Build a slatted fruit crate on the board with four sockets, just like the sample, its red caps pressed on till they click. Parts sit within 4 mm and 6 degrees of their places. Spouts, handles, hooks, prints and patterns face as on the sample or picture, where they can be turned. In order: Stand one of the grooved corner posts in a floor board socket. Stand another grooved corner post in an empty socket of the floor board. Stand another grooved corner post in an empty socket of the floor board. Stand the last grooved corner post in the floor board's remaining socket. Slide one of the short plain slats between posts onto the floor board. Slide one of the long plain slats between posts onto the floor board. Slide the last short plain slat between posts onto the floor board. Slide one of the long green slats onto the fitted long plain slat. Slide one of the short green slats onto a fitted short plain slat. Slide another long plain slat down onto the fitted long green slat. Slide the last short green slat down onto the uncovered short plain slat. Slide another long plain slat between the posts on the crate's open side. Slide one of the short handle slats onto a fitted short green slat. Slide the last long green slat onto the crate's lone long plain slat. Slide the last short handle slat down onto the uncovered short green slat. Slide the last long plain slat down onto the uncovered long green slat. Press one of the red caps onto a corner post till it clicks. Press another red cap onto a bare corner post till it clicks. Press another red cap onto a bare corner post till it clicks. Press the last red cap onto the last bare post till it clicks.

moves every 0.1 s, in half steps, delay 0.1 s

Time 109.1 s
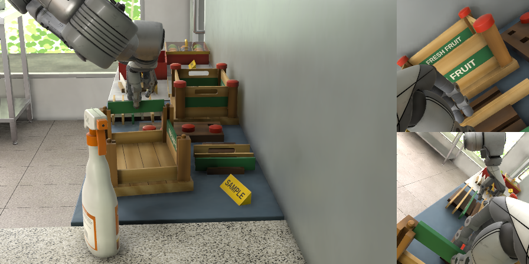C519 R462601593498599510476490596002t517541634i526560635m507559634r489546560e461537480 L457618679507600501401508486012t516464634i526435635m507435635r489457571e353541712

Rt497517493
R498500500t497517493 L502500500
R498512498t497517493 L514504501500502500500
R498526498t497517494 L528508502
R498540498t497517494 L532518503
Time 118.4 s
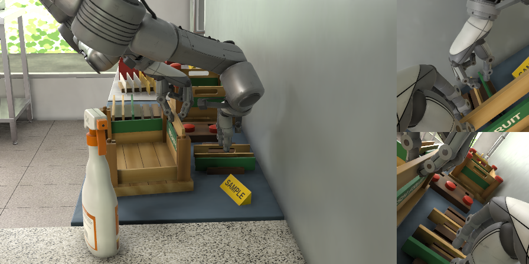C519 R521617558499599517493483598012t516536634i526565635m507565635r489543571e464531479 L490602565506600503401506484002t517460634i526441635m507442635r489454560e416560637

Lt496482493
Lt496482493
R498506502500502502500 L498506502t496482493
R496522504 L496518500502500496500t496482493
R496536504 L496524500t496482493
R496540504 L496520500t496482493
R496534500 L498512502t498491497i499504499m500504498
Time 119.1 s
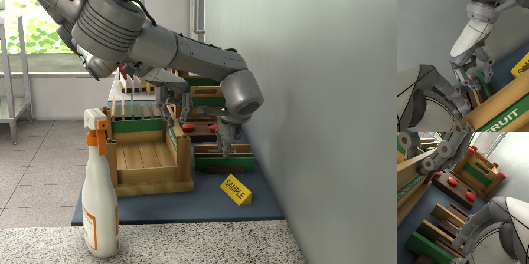C519 R521624559498598517494483598012t516536634i526565635m507565635r489543571e464535483 L490606565507600504402508484002t517460634i526441635m507442635r489454560e415561636

R496524502 L498502502498500498500t500501500i500501500m500501500
R498512502 Li500499500m500499500
R498504502
R498504500t500502500i500498500m500498501 L498498500t500500499i500499500m500499500
Rt501504500i500496500m500497501 Lt500501500i500498500m500499500
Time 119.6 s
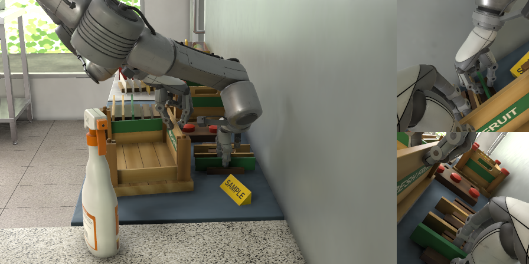C519 R521627559499598518494482598011t516536634i526564635m507564635r489543571e463538486 L490607565508600503402509484006t516462634i526440635m507440636r489454560e415562636

Rm500497501 Lt500503500i500496500m500496500
Rt501503500i500496500m500496500
Rt500499500i500496500m500495500 Lt500501500m500496500r500501504
Ri499499500m499500500 L498498502i500499500r500501506
Rt501507498i499498499m500498499 Li500499500r500501506
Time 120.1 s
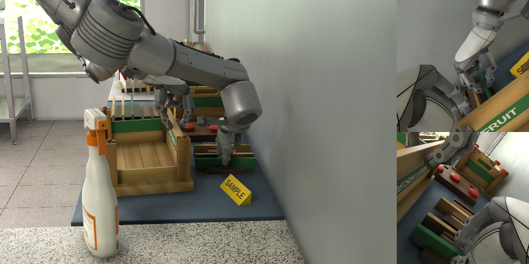C519 R521627559499598518494482598005t516538634i526560635m507560635r489543571e463538486 L490607565508600503402509484012t516464634i526436635m507435636r489455564e415562636

Rt502515495i498496498m500496497r500500497 Lr500501506
Rt502519493i498493497m500493496 Lr500501505
Rt501516494r500500497 Lr500501504
Rt501516495i499492497m499492497r500500497 L498488502
Rt501515495r500500497 L498472502e514490501
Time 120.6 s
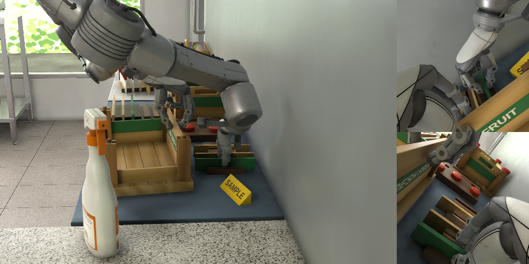C519 R521628559498598517494483598002t517541633i525560635m507560635r489543568e463538486 L490607565508600503402509484013t516464634i526435635m507435636r489456571e415562636

Rt501515494r500500497 L496456506500504500500e517486513
Rt501516494r500501497 L491444515500512500500
R496490502t501516494r500501497 L483450537500526500500
R496478502t501515494 L473466558500544500500
R496466502t501515494r500501498e509480487 L466486573500556500500e489474636
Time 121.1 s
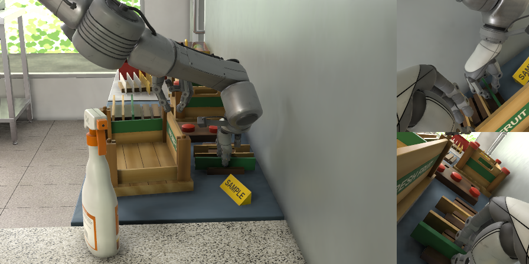C519 R521626559499599517494483598002t517541633i526560635m507560635r489544562e463537485 L487595572509600502400509503013t516464634i526435635m507435636r489456571e416559650

R498462502t500515494e509476487 L463500579500560502500
R498452500t500516494r500501499e508472481 L463508581500562502500
R494438500t500516494r500502499e506466472 L463510579498562502500
R489420493t500516494e505454460 L463512579498562502500
R479406488t500516494e502444450 L463512579498562502500
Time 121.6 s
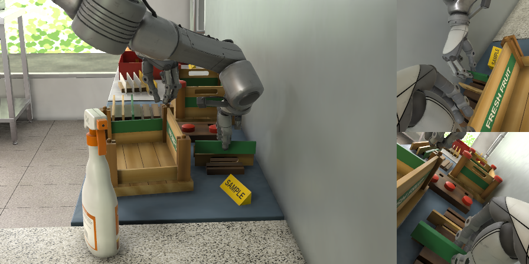C519 R520612558499599517494483598002t517541633i526560635m507560635r489547560e465527476 L478597592508600497417508555013t516464634i526435635m507435636r489456571e410546685

R464406479500496500500t500515494e495440441 L463512579500562502500
R444418469498494500500t500515494 L463512579500562502500
R429438458496494502500t500515494 L463512579498562504500
R416464449496492502500t500516494 L464512577498562504500
R420484451498492502500t500515495i498493497 L470508570500554502500
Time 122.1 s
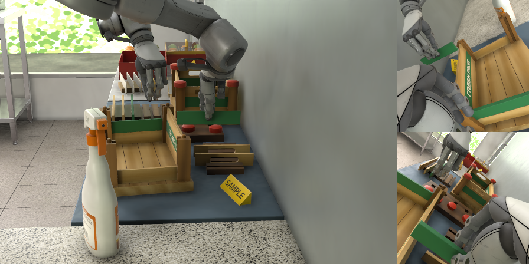C519 R506594549499599514490486598002t517541633i526560635m507559635r489547560e459512457 L468600611505600493460508591013t516464634i526435635m507435636r489456571e414515705

R435494463498494502500t500515495 L479506554500542502500
R450496470498494502500t500516494e480482474 L483506539500532504500
R456496474t500516494e484480479 L487506539502528502500
R454496474498496500500t499516494 L490504545502528500500e603374376
R446494467498494500500t499515494 L488502551502534498500e559434417
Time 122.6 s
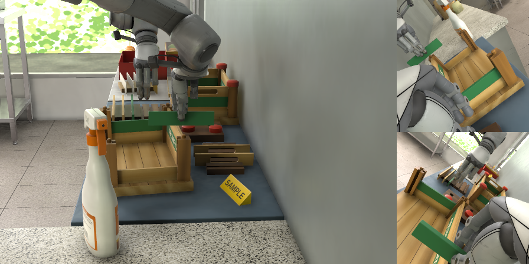C519 R492593540498599512485487598002t517541633i525560635m507559635r489547560e452506449 L464602623502600491490509599013t516464634i526435635m507435636r489456571e436479688

R437492465496494500500t499515494 L476504552502540500500e514488479
R435492466496494500500t499515494 L469508560502546502500e491522515
R436494469498494500500t499515495 L464512571502552502500e484530525
R450500474498494502500t499515495 L463514579502558502500e491530515
R469512481t499515495m500493496 L463516579502562502500e498528506
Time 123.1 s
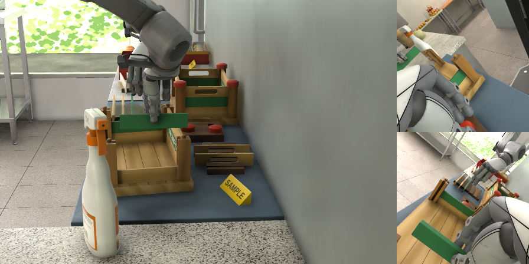C519 R477592531498599510480490597002t517541634i525560635m507559635r489547560e444499441 L456604639499600492533507594013t516464634i526435635m507435636r489456571e435481691

R485518491t499515494e498508500 L466516577502562502500e500528500
Rt499515494e500512502 L466514577502562502500e500528504
Rt499515494 L467510578502562502500e493530507
R496498502t498515495 L464514577502562502500e491534509
Rt498515495 L464514577500562500500e487536515
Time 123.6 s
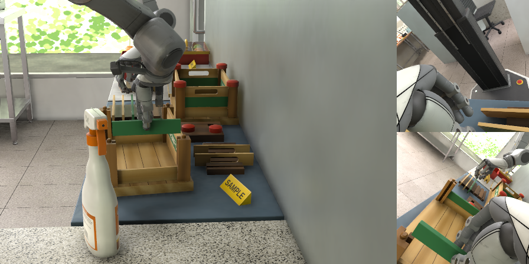C519 R475594530497599510480490597002t517541633i525560635m507559634r489547560e443500440 L447608659495600495578507562013t516464634i526435635m507435636r489456571e432487693

Rt498515495 L466512575500562500500e485534517
Rt498516495i499493498 L468516572502558500500e483534517
Rt498516494 L473526564502552500500e483538513
Rt498515494 L476534548502542500500e485546509
Rt498515494 L486536527502524500500e488552505
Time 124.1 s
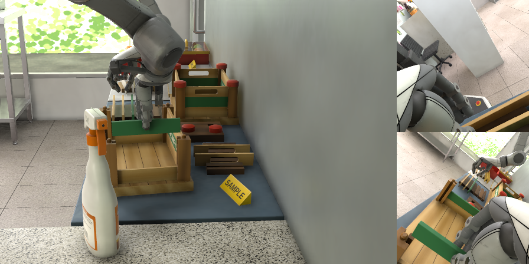C519 R475594530497599510480490597002t517541634i525560635m507559635r489547560e443500440 L439613677493600499598507518013t516464634i526435635m507435636r489456571e427495698

Rt498515494 L493530509e490542501
Rt498515494 L498516502
Rt498515494
Rt498515494
Rt498515494
Rt498515494
